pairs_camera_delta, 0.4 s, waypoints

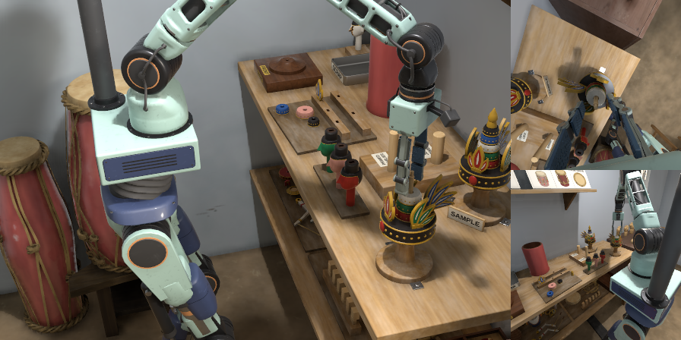R 305 14 1445, 5 84 55, -60 46 -65, 52. Base. Camera 1045, -4 -83 -55

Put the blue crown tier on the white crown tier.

position x=-37 y=-66 z=+51 rotation rx=-0.3 ry=-5.1 rz=-3.7 grip=-3 | base forward=+0 left=+0 turn_left=+0.0
